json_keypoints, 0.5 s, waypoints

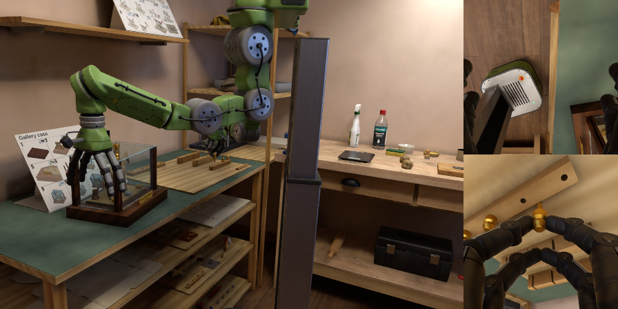R 290 -565 909, 19 -25 -95, 79 61 0, 8, tips 19 -13 146, 18 11 146, -18 5 145, -18 -6 145. L 440 449 1046, 0 0 -100, 92 -39 0, 126, tips 18 74 147, 18 -74 147, -18 -74 147, -18 74 147. Base. Camera 1 1332 1356, 10 -97 -23, -99 -11 4
{"right": {"points": [267.4, -535.5, 1022.6, 278.8, -573.8, 908.6, 300.9, -556.9, 908.5], "thumb": [18.9, -12.7, 146.0], "index": [18.4, 11.2, 145.5], "middle": [-18.4, 5.3, 145.2], "ring": [-18.4, -5.5, 145.1]}, "left": {"points": [440.0, 448.9, 1166.0, 506.7, 420.1, 1045.8, 372.4, 477.6, 1046.2], "thumb": [18.4, 74.0, 146.6], "index": [18.4, -74.1, 146.5], "middle": [-18.4, -74.1, 146.5], "ring": [-18.4, 74.1, 146.5]}, "base": [0.0, 0.0, 0.000]}

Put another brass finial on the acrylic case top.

{"right": {"points": [372.9, -400.5, 1094.1, 394.4, -432.0, 979.9, 407.4, -416.8, 979.9], "thumb": [18.9, -1.6, 141.5], "index": [18.4, -5.2, 138.2], "middle": [-18.4, -9.4, 137.5], "ring": [-18.4, 9.5, 137.5]}, "left": {"points": [440.2, 449.6, 1165.6, 507.0, 420.7, 1045.4, 372.7, 478.2, 1045.8]}, "base": [0.0, -0.1, 0.000]}
